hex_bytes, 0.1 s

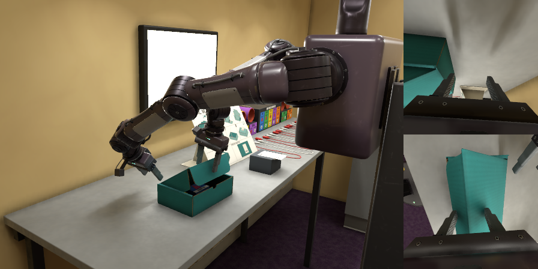R 30 410 1138, -14 98 11, -79 -18 59, 59. L -171 469 1181, 39 77 52, -80 0 60, 70. Base. Camera 1474, 1 25 97, 100 -3 0

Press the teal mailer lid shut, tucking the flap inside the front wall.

7FF7FC7FE80080080079478B7E78B18008008005D8800800800
